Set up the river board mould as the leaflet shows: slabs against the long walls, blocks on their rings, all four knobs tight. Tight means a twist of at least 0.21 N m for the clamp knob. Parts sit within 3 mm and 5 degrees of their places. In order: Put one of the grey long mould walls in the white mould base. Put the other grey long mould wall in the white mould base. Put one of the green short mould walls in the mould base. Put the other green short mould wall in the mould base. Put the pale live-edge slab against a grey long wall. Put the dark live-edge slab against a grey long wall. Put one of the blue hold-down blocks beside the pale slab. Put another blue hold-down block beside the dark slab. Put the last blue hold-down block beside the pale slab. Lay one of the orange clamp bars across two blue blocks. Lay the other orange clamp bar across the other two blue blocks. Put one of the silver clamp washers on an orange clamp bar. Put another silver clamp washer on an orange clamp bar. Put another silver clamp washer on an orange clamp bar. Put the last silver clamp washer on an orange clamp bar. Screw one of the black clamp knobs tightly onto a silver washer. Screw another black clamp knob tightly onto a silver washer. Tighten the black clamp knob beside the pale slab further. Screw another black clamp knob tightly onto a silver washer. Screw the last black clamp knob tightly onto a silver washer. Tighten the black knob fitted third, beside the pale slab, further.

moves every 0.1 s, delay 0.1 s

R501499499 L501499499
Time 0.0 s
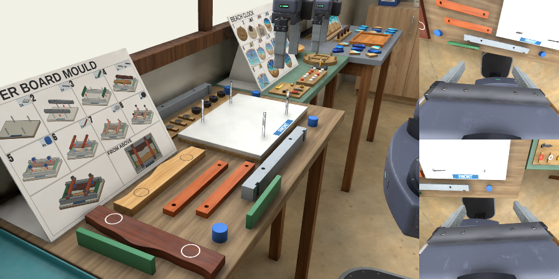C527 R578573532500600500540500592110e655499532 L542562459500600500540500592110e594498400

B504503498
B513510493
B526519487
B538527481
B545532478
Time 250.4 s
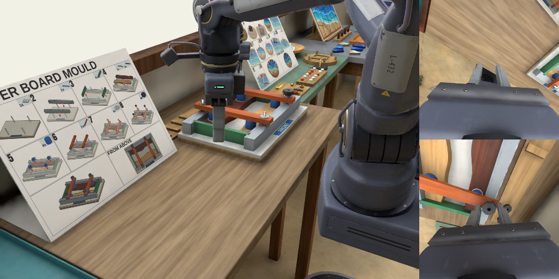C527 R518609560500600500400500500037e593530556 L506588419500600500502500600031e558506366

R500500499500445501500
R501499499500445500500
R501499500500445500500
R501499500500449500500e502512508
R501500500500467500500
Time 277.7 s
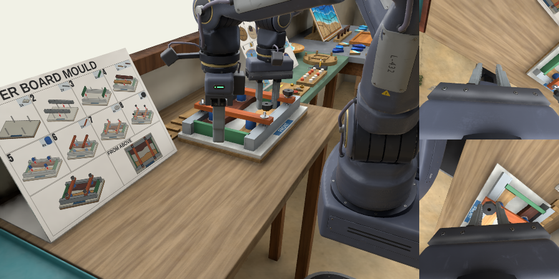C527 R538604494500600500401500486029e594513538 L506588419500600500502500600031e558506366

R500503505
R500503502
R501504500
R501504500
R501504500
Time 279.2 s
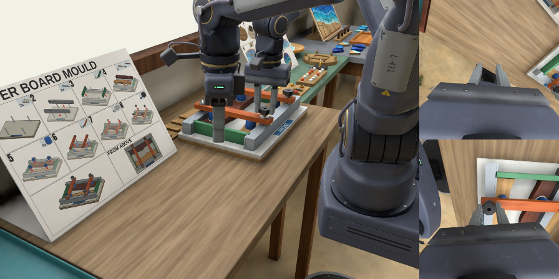C527 R538608497500600500411500545029e594511535 L506588419500600500502500600031e558506366

R501499501500558501500
R501499501500558500500e502493489
R501499501500559500500
R501499501500558500500
R501499501500558500500
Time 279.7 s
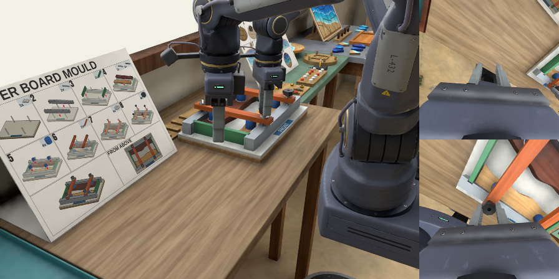C527 R538608497500600500492500600029e595507529 L506588419500600500502500600031e558506366

R501499501501559500500
R501499501500558500500
R501499501500559500500
R501499500501557500500
R501499500500557500500
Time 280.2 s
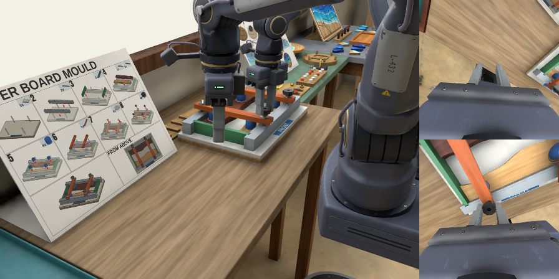C527 R538608497500600500582500558029e596503521 L506588419500600500502500600031e558506366

R501499500500558500500e501496488
R502499500500558500500
R502499500500557500500
R501499500500557500500
R501499500500558500500
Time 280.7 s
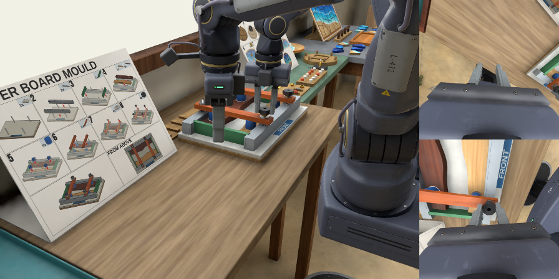C527 R538608497500600500595500470029e597501514 L506588419500600500502500600031e559506366

R501499500500559500500
R501500500500555500500
R501499500500535500500e500498484
R501499500500514500500
hold
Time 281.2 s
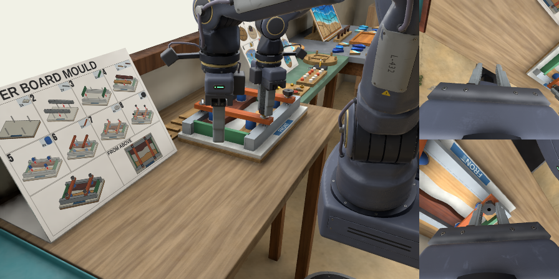C527 R538608497500600500533500406029e597499506 L506588419500600500502500600031e558506366

hold
R501499500500500500515
R501499500500500500508
hold
hold
hold
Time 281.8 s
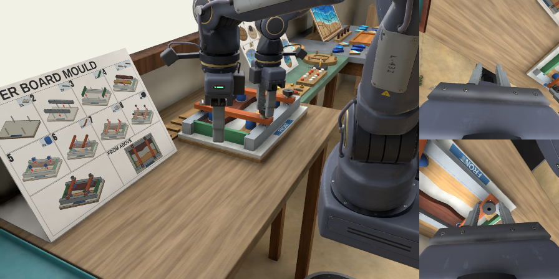C527 R538608497500600500532500405044e597499505 L506588419500600500502500600031e558506366

hold
R501500500500496500500
R501500500500478500500e499500499
R501500501500458500500
R501499500500447500500
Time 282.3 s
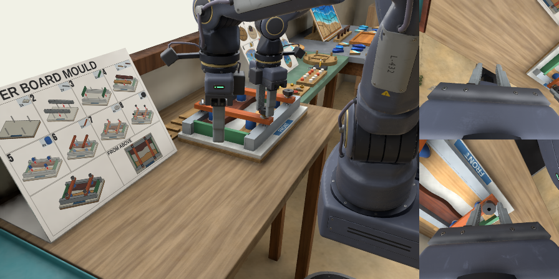C527 R538608497500600500551500414037e597499505 L506588419500600500502500600031e558506366

R501499501500446500500
R501499500500444500500
R501500500500444500500
R501500500500444500500
R501499501500445500500
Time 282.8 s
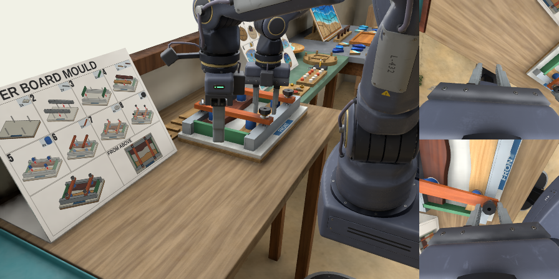C527 R538609497500600501600500494037e597501511 L506588419500600500502500600031e558506366

R501499501500445500500
R501499500500444500500
R501500500500445500500
R501500500500445500500
R501500500500446500500
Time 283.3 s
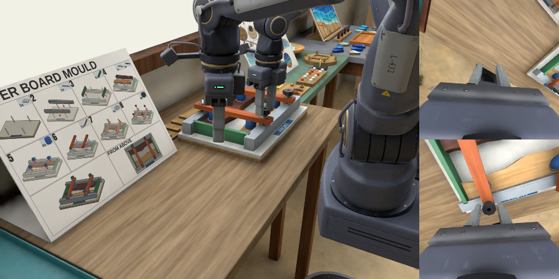C527 R538608497500600500560500580037e597503518 L506588419500600500502500600031e558506366

R501499500500446500500
R501499500500444499500
R501499500500445500500
R501500500500445500500
R502500499500445500500
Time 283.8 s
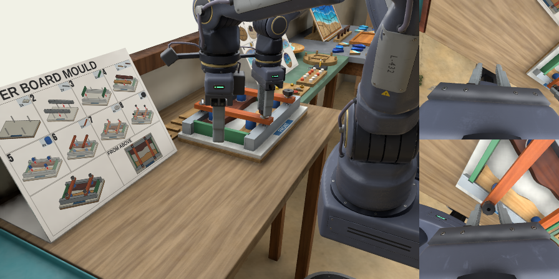C527 R538608497500600500467500594037e596505525 L506588419500600500502500600031e558506366

R501500499500445500500e497509516
R501500500500445500500
R501500501500445500500
R501499500500445500500
R502499500500444500500
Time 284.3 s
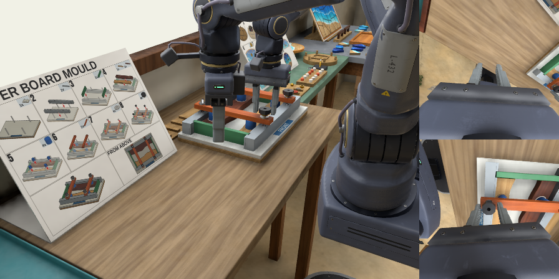C527 R538609497500600500403500526037e595509532 L506588419500600500502500600031e558506366

R501499500500445500500
R501500500500445500500
R501500500500445500500
R501500500500445500500
R501500500500445500500
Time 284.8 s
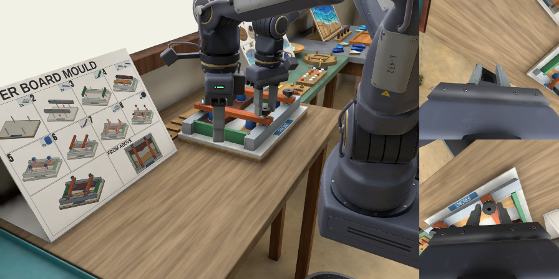C527 R538608497500600500425500434037e593514539 L506588419500600500502500600031e558506366

R501499500500445500500e496515516
R501499500500445500500
R501500501500445500500e495520519
R501500500500449500463
R501500500499466500500
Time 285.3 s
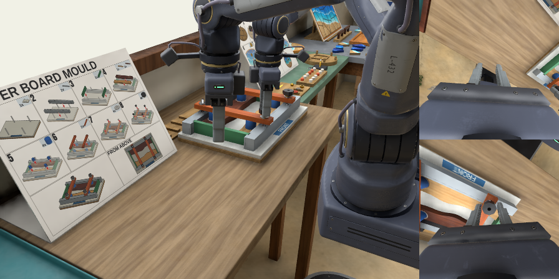C527 R538608497500600500513500401037e591522547 L506588419500600500502500600031e558506366

hold
R501499500500498500500
hold
hold
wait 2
R501499501500522500500
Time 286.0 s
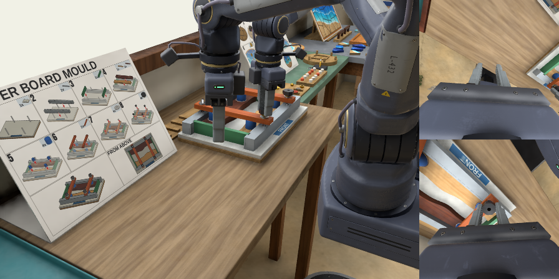C527 R538608497500600500533500406029e590525549 L506588419500600500502500600031e558506366

R501499501500544500500
R501499500501556500500e504486488
R501499500501556500500
R501499500500556500500
R501499500501556500500
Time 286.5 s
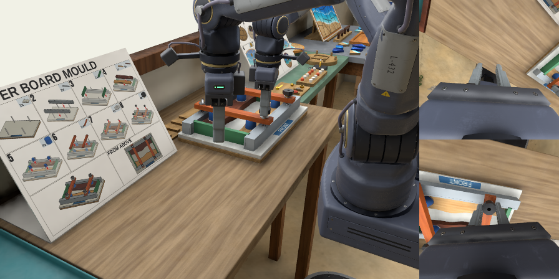C527 R538609497500600500466500406029e592520545 L506588419500600500502500600031e558506366

R501499501501555500500
R501499501500557500500
R501499501500556500500
R501499500501556500500
R501499500500556500500
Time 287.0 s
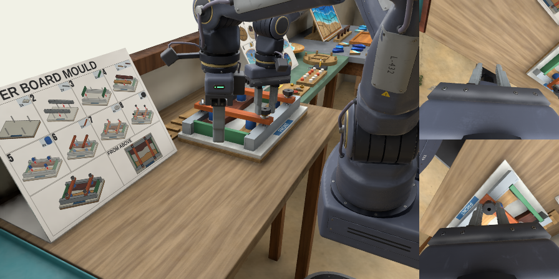C527 R538609497500600500403500478029e594513537 L506588419500600500502500600031e558506366

R501499500500556500500
R501499500500555500500e501493489
R501499500500556500500
R501499500500555500500
R501499500500556500500
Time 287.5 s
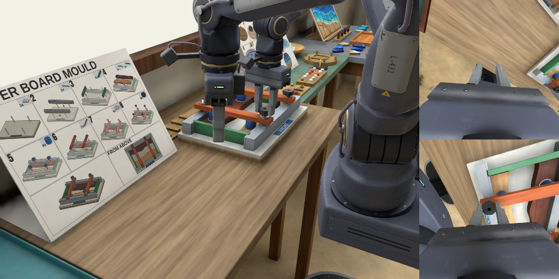C527 R538609497500600500428500569029e595508531 L506588419500600500502500600031e559506366

R501499500500556500500
R501499500500556500500
R501499500500556500500
R501499500500557500500
R501499500500556500500
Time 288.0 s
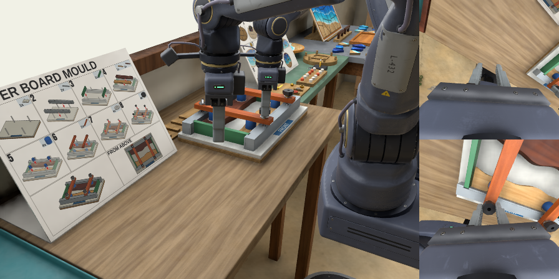C527 R538609497500600500519500598029e596505523 L506588419500600500502500600031e558506366

R501499500500555500500
R501499500500556500500
R501499500500556500500
R501499500500555500500
R501499500500556500500e501497489
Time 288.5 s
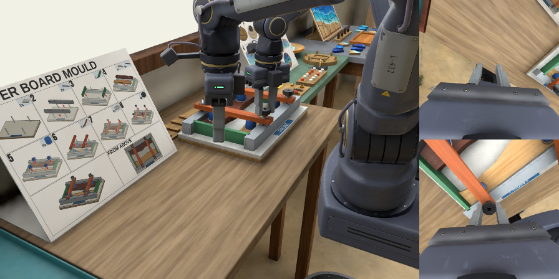C527 R538609497500600500592500538029e597502516 L506588419500600500502500600031e558506366

R501499500500557500500
R501499500500556500500
R501499500500556500500
R501499500500556500500
R501499500500557500500
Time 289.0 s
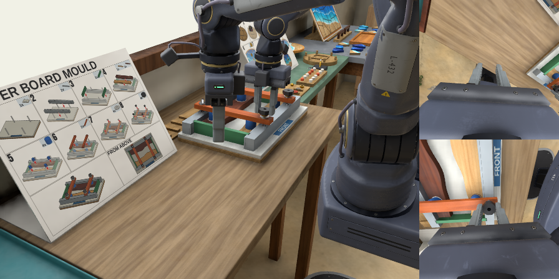C527 R538609497500600500583500444029e597500509 L506588419500600500502500600031e558506366

R501500500500553500500e500496474
R501499500500533500500
R501499500500513500500
hold
hold
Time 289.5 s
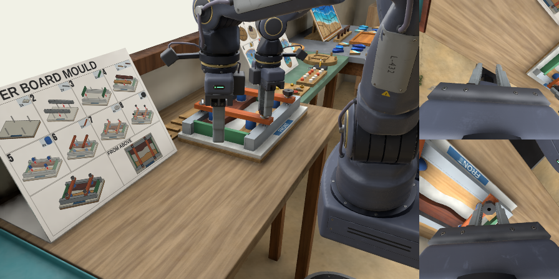C527 R538609497500600500527500404029e597499500 L506588419500600500502500600031e558506366

R501499500500500500515
R501499500500500500508
hold
hold
hold
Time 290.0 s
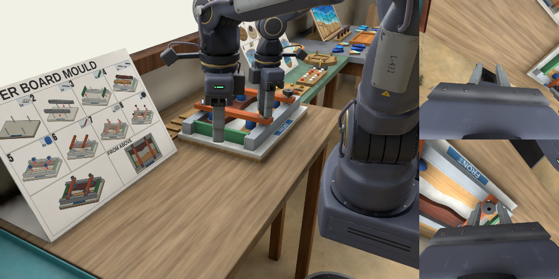C527 R538609497500600500527500404037e597499500 L506588419500600500502500600031e558506366

hold
R501500500500496500500e500499496
R501500500500478500500e500499496
R501500500500458500500
R502499501500448500500
R501499501500446501500
